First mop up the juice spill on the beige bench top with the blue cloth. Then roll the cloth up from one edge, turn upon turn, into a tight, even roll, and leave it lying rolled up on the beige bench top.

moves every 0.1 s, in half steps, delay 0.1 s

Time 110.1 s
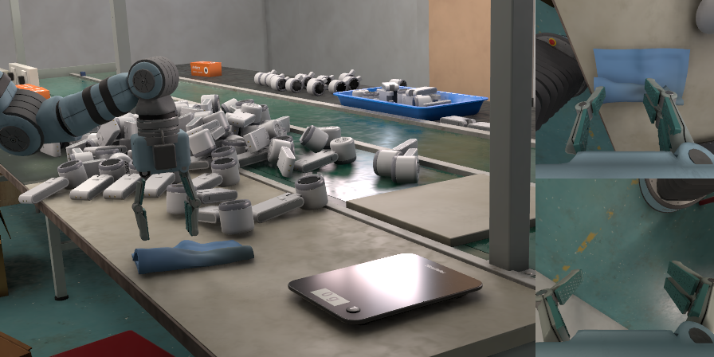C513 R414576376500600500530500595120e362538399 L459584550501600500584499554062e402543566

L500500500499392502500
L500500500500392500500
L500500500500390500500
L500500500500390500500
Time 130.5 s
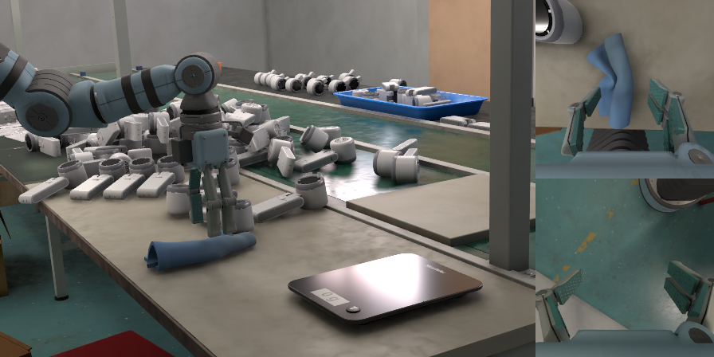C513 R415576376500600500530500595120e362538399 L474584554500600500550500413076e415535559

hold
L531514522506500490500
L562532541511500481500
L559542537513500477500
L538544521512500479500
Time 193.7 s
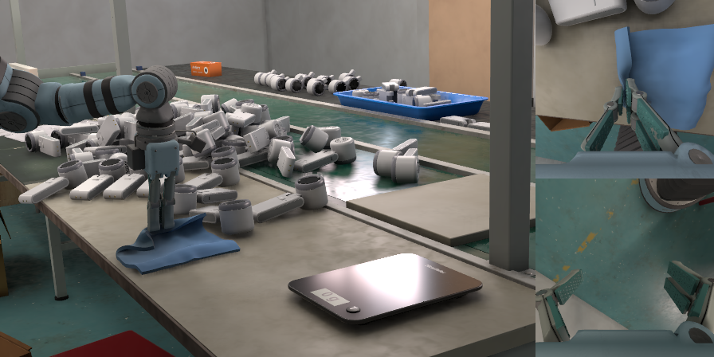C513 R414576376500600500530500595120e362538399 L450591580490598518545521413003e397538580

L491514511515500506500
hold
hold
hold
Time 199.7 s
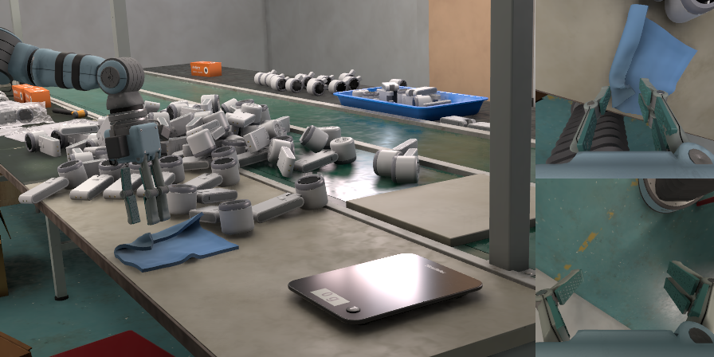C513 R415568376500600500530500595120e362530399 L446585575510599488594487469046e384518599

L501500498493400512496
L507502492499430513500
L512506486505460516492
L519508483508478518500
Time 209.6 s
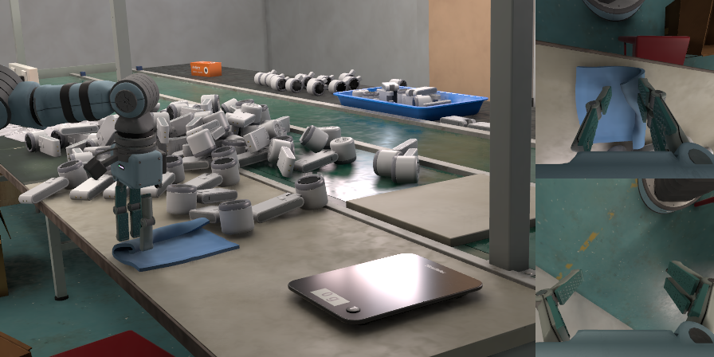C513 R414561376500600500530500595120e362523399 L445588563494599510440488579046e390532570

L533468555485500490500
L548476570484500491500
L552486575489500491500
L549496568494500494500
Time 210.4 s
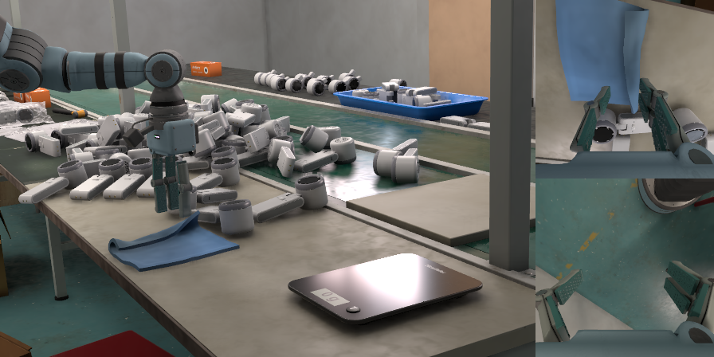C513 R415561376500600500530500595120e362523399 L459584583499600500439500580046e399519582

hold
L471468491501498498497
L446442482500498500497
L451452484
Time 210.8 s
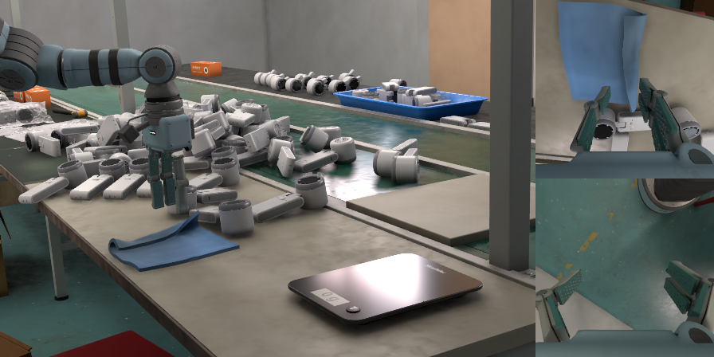C513 R415561376500600500530500595120e362523399 L454578581501600501439500579043e393517588

L479484493
L497500498
hold
hold
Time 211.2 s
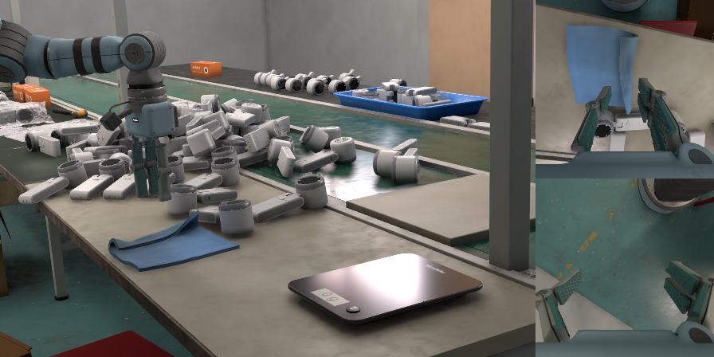C513 R414561376500600500530500595120e362523399 L451576580500600501439500579043e392516590

hold
hold
hold
hold
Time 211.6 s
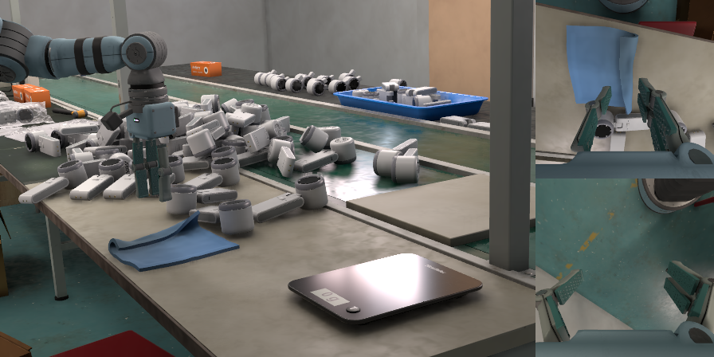C513 R414561376500600500530500595120e362523399 L451576580500600500439500579043e392516590

R500506500 L500504500
R500518500e500518500 L500518500e499518502
R500534500e500536500 L500534500e499536502
R500546500e500548500 L500546500e499548502
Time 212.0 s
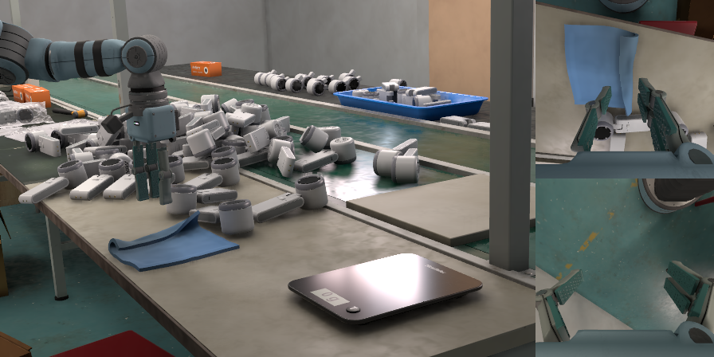C513 R414566376500600500530500595120e362526399 L451581580500600500439500579043e392520590

R500544500e500546500 L500544500e499544502
R500536500e501540498 L500536500e498538503
R500518500e501522498 L500518500
hold
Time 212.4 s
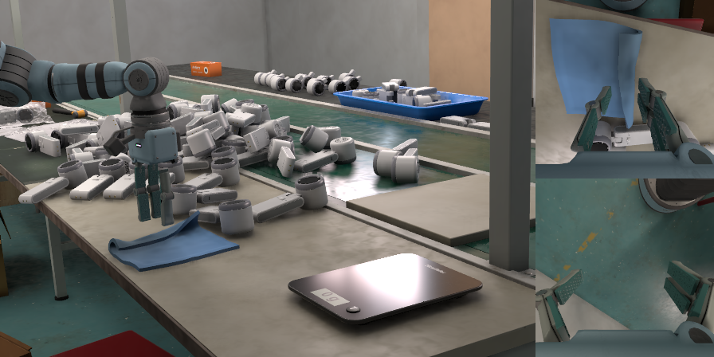C513 R415572376500600500530500595120e362534399 L451587580500600500439500579043e392528591

hold
hold
hold
L501518498497502496500
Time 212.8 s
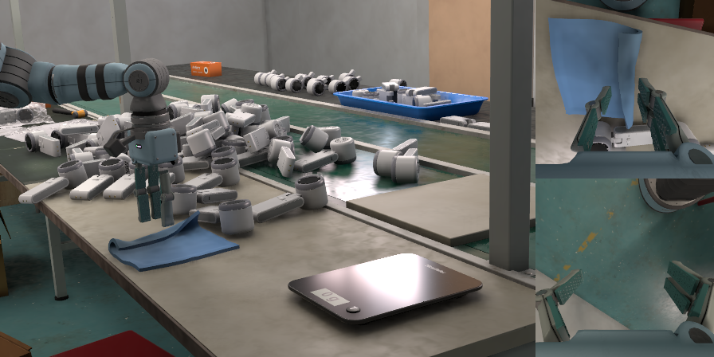C513 R414572376500600500530500595120e362534399 L451587580500600500439500579043e392527590

L501536498496504495500
L499538497493502496500
L498526499495500497490
L498512503497500496500
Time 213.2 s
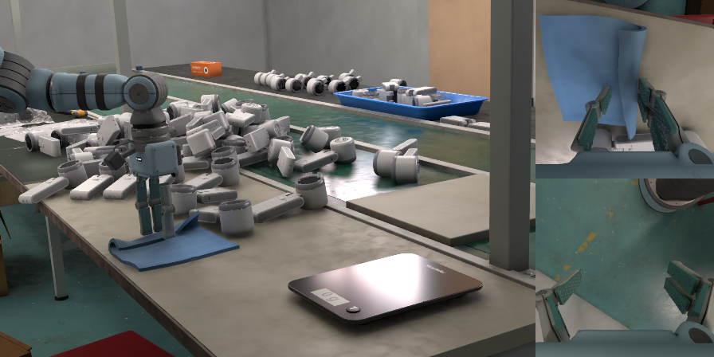C513 R415572376500600500530500595120e362534399 L451594580502600496440504580043e391529589

L496504507499500497481
L493500508
L493500508500500500492
L493500508502500501500
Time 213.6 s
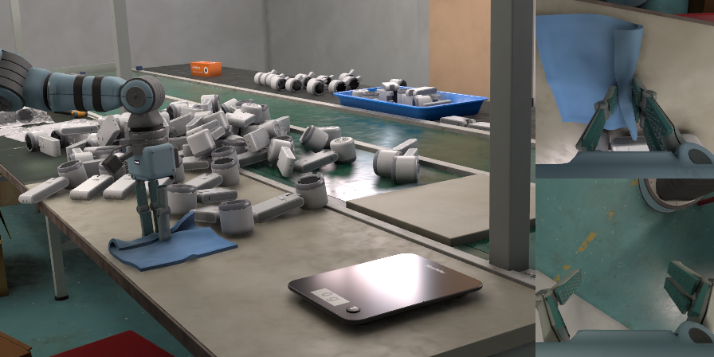C513 R414572376500600500530500595120e362534399 L450594582503600496440505580016e389528591

L493500508505500503493
L493502508506500506500
L497502505504500505500
hold
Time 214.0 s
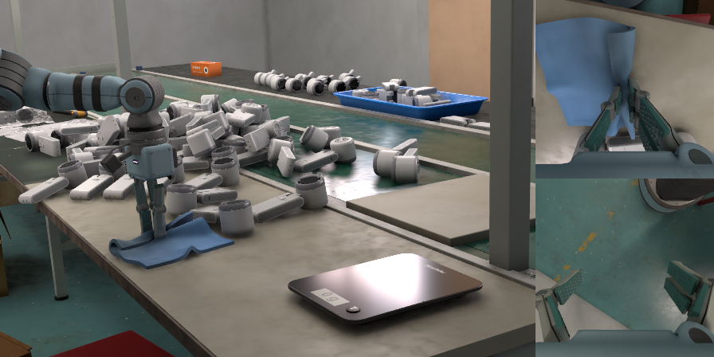C513 R414572376500600500530500595120e362534399 L449594583501600499440501580010e390528591

L499500502502500501500
hold
hold
L500502500
L500502500502500501504
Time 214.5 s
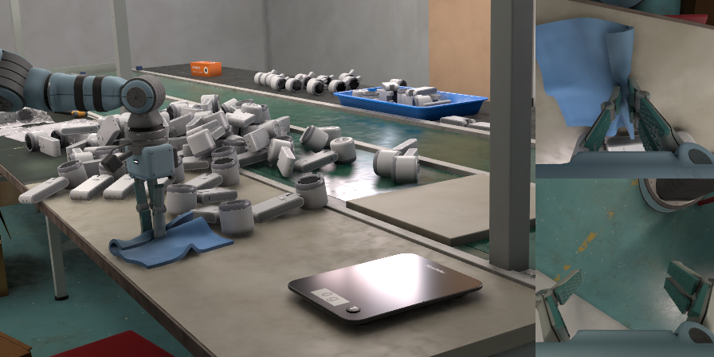C513 R415572376500600500530500595120e362534399 L449594583500600500440500580011e390529590

L501504498508500507500
L502506497513500510507
L506506494
L506504494503500502509
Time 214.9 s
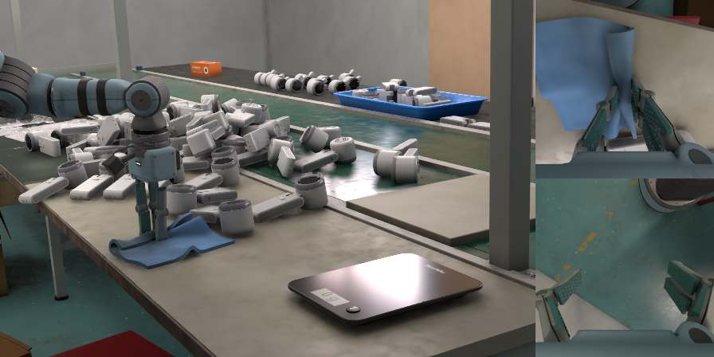C513 R414572376500600500530500595120e362534399 L450595582496600505440493580020e392532586

L507502492498500499500
L507502492496500495510
L508500490496500495500
L507500492
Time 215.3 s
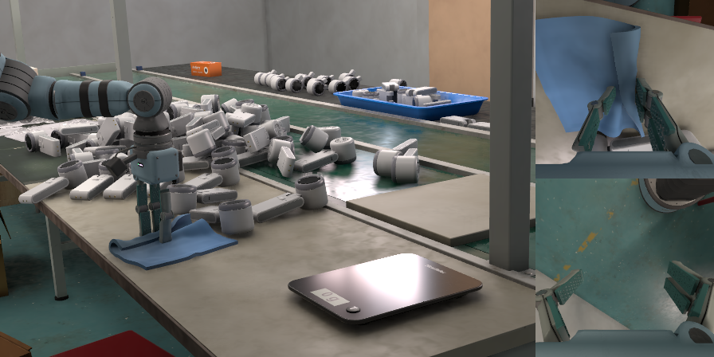C513 R414572376500600500530500595120e362534399 L451595581498600504440496580037e393532585

L504502493498500499500
hold
hold
L500500500
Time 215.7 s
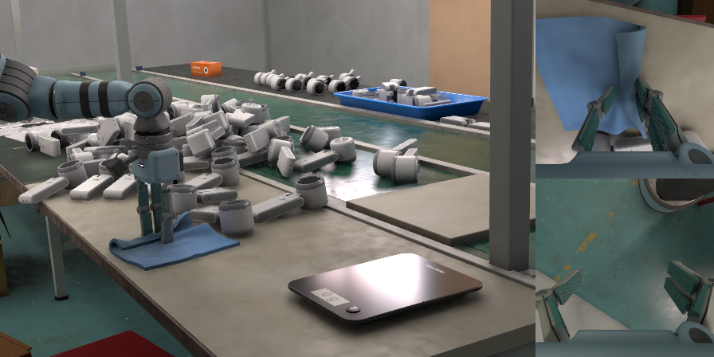C513 R414572376500600500530500595120e362534399 L451595580498600503440497580037e393532585

L500500500500500500496
L501500498504500505500
L505498496511500509495
L507496492518500512500
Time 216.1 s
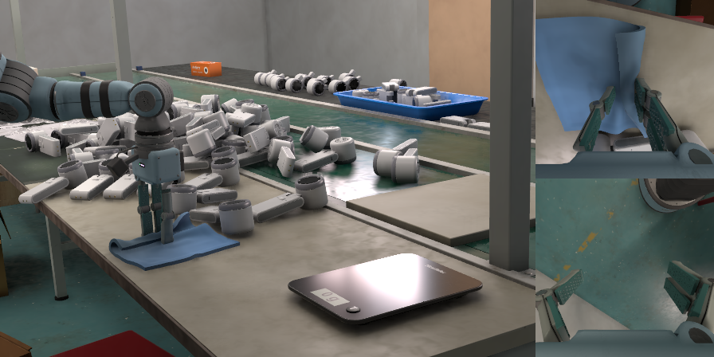C513 R414572376500600500530500595120e362534399 L451595580495600506440492580031e395533583

L507496492522500514496
L507496492523500517500
L505496491523500517500
L504496493517500511500
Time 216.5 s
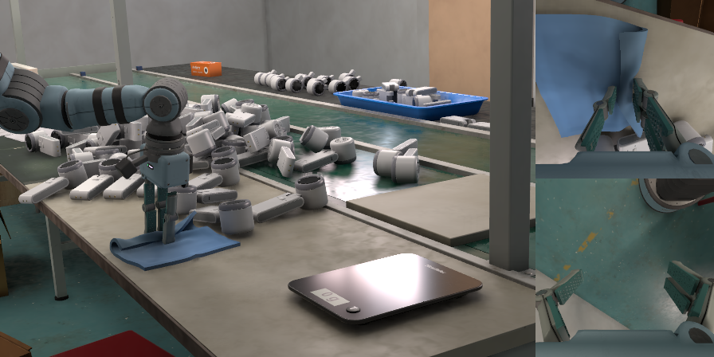C513 R414572376500600500530500595120e362534399 L453594578484597520442474577027e402536571

hold
hold
hold
hold
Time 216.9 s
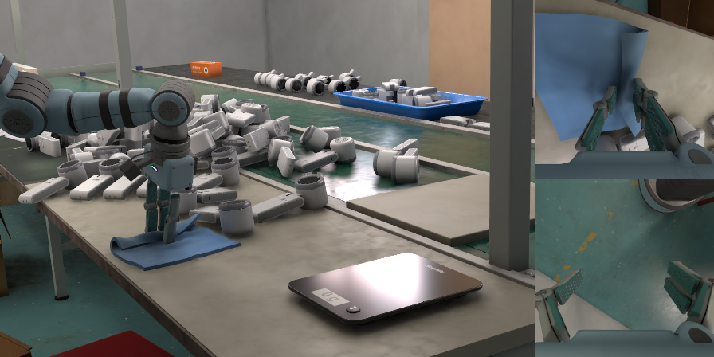C513 R414572376500600500530500595120e362534399 L453593578482596524443471577027e403536569

L497500505489500491504
L493500508477500483509
L492502510470500479500
L492504510469500478500
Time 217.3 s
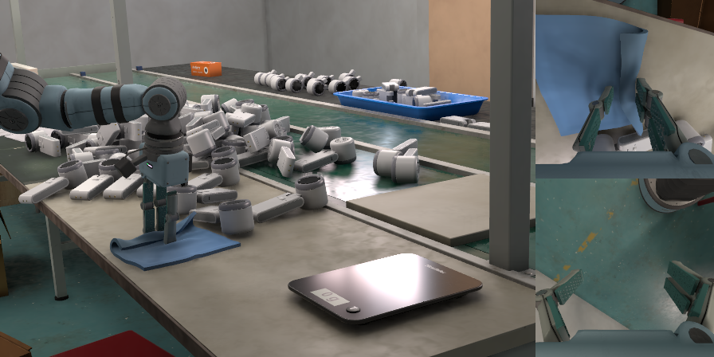C513 R415572376500600500530500595120e362534399 L452594579494599509441489580036e397535579

L494504506467500477500
L496502503469500478500
L499500502478500486500
L500498500490500494503
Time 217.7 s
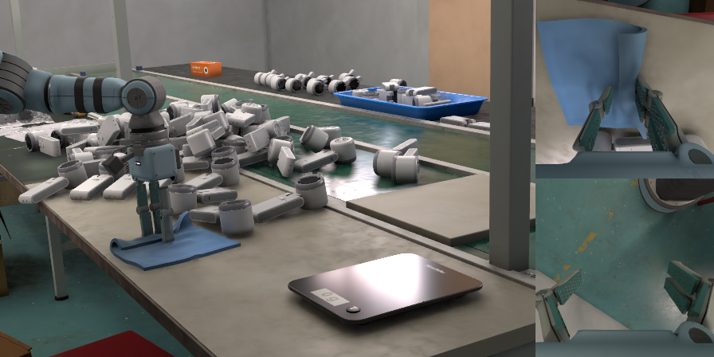C513 R414572376500600500530500595120e362534399 L451594580506600493440509580036e389528591

hold
hold
hold
hold
L497500505499500497491
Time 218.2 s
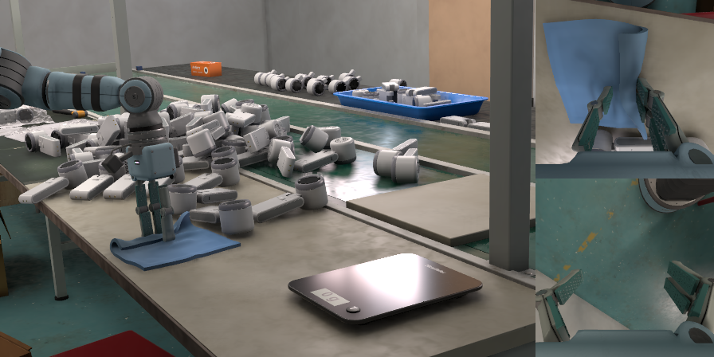C513 R415572376500600500530500595120e362534399 L451594580506599492441510580039e389528592

L496500507497500496482
L493498508497500498500
L494498506498500499490
L495498504503500502500
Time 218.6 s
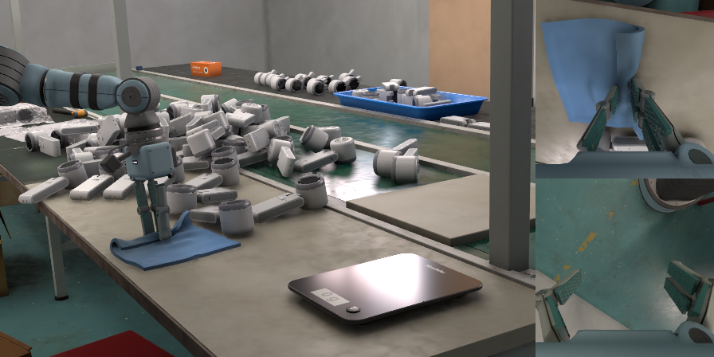C513 R414572376500600500530500595120e362534399 L450594581508599490441512580019e387526594

L498500503510500508494
L499498502514500512500
L500496500515500510500
L500498500510500508500
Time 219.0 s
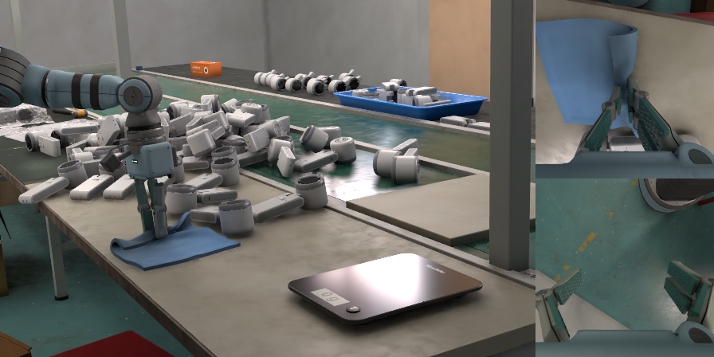C513 R415572376500600500530500595120e362534399 L450594582502600497440504580008e390528591

hold
hold
hold
L500500500503500502500
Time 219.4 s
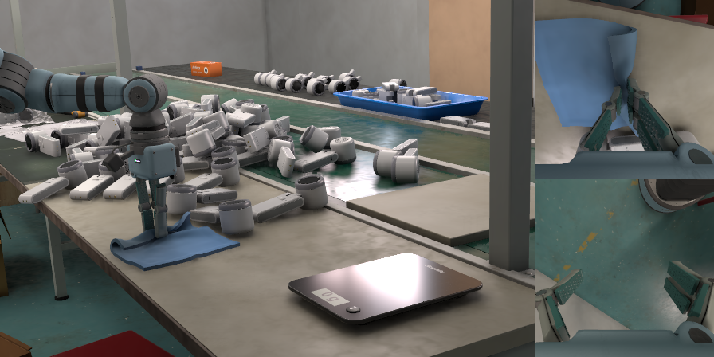C513 R415572376500600500530500595120e362534399 L450594582500600499440500580008e391529589

L501500498509500505500
L503498495517500511500
L505496491524500518500
L510494487530500521500
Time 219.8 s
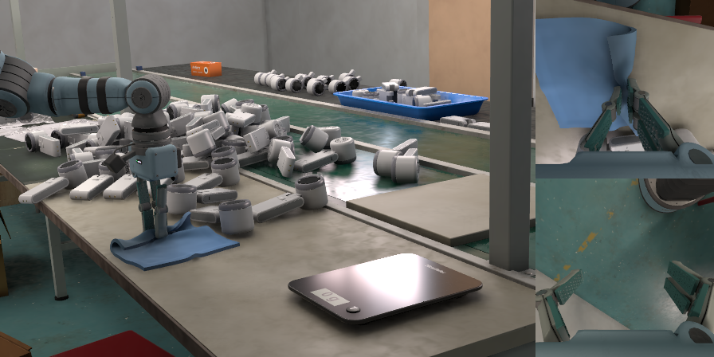C513 R414572376500600500530500595120e362534399 L450594582495600507440491580008e395533582

L512494482531500522500
L514494478533500523500
L515496476533500523500
L516496475531500522500
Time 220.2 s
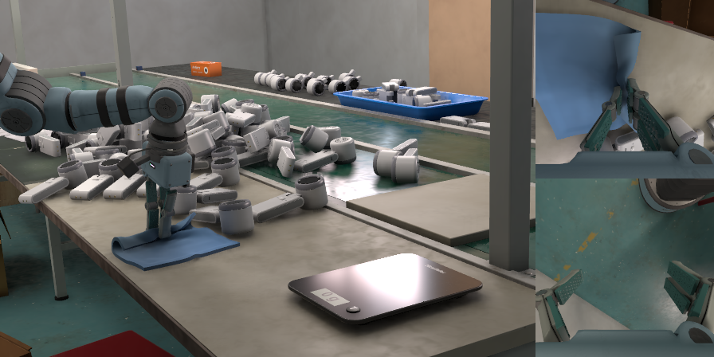C513 R415572376500600500530500595120e362534399 L453593578479594528444465575007e407536564

L516498475530500521500
L518500476528500520500
L517500477525502516500
L511498483516502509500
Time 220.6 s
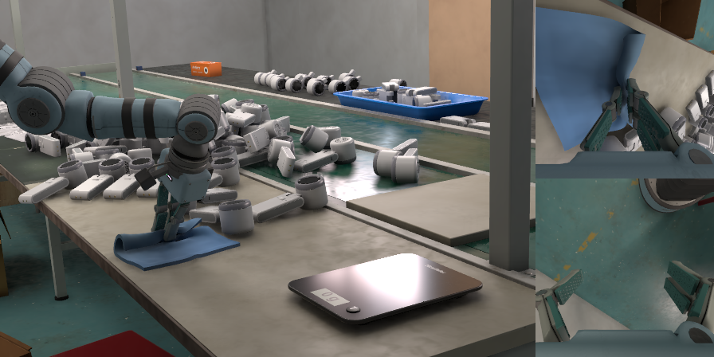C513 R414572376500600500530500595120e362534399 L456593574465582545450443566007e420529547

hold
hold
L499500502500502500500
hold
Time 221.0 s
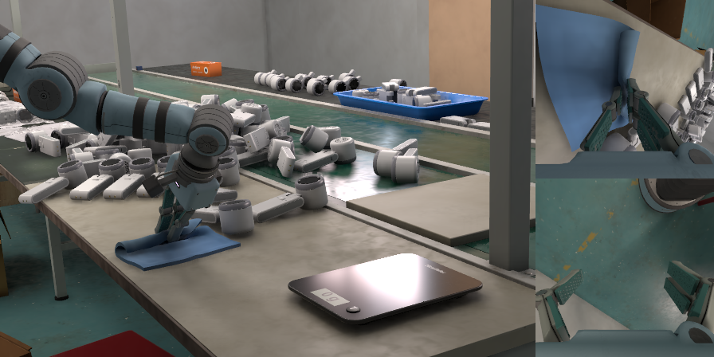C513 R414572376500600500530500595120e362534399 L457592572463579549452439563007e422527545

hold
L501498498500500500507
L501496498500500500516
L500492500498500499500
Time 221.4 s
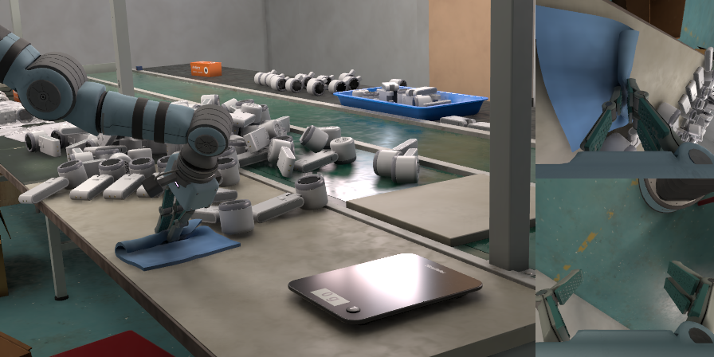C513 R415572376500600500530500595120e362534399 L457592572463579549453439563012e422527545

L499490502497500496510
L502486501494498494500
L504482497489500491505
L503478495482500488500
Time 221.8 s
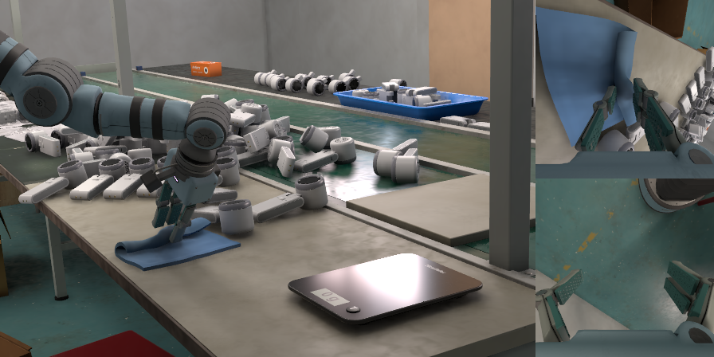C513 R415572376500600500530500595120e362534399 L458589572466583545450444566033e418531549

L503476495475500484509
L499480502472498480500
L493486508470500479514
L488494514469500478500
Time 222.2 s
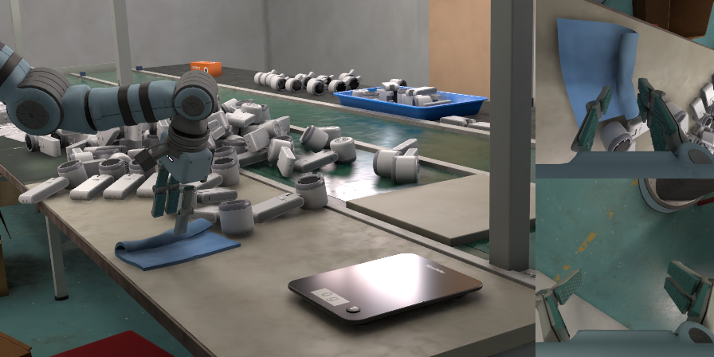C513 R415572376500600500530500595120e362534399 L458585571478592532444461573044e410535561

L484500516467500477517
L481506517466500479500
L482508515468500480500
L488506509479498488500
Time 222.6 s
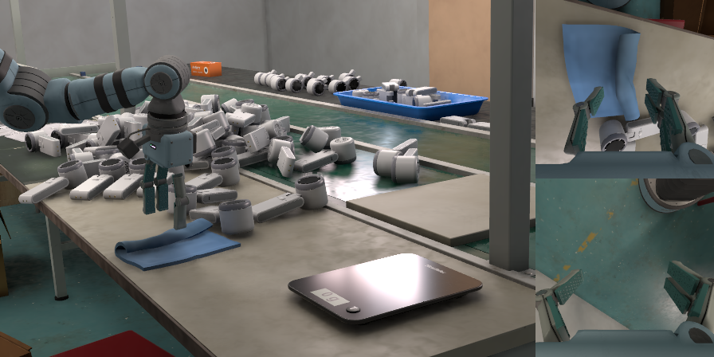C513 R415572376500600500530500595120e362534399 L455585574493599511441488580067e398533580

hold
hold
L500500500
L503500502498502499504
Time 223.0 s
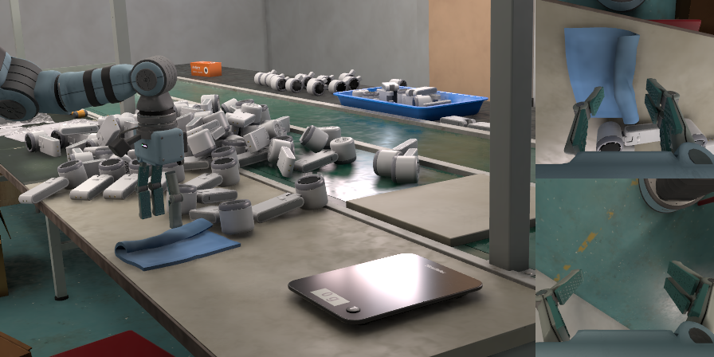C513 R415572376500600500530500595120e362534399 L454586575497600504440495580067e396531583

L522508514495506497500
L538518526494510494500
L532530520496508495500
L514540508
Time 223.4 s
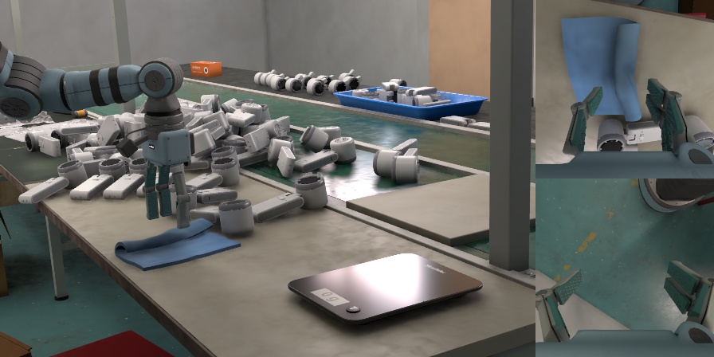C513 R414572376500600500530500595120e362534399 L459588578499600501444499583071e400531582

L502540501
L498530499501500498495
L501516498
L504504497503500499493
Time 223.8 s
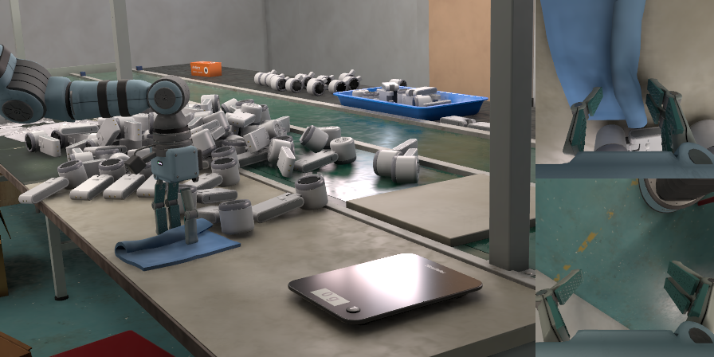C513 R414572376500600500530500595120e362534399 L460596579500600500444500583066e400532579

L505500496505500503500
L506498494510500506494
L507496492513500510500
L507496492515500510493
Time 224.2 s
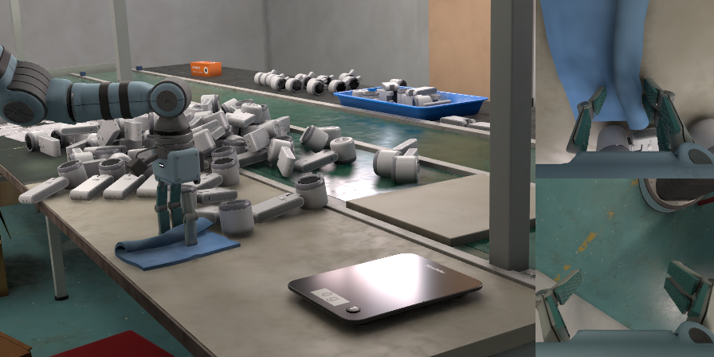C513 R414572376500600500530500595120e362534399 L461595578497600505445495583055e403533575

L506494490517500511500
L505494491517500510500
hold
L502498497505500503500
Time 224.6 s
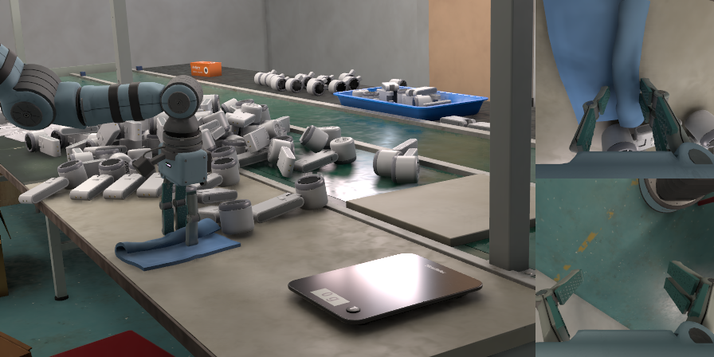C513 R415572376500600500530500595120e362534399 L462594576490598515446482582048e407534568

L499500497
hold
hold
L498492503495498497506
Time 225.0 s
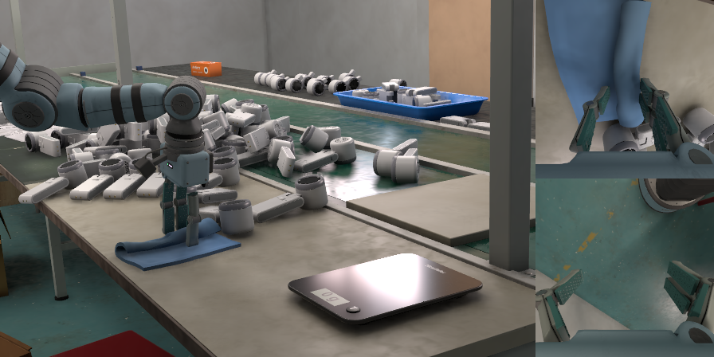C513 R414572376500600500530500595120e362534399 L462594576490598516446481582048e408534568

L499480506490498492514
L507470516485500490500
L519468524481502489508
L531476535481500489500
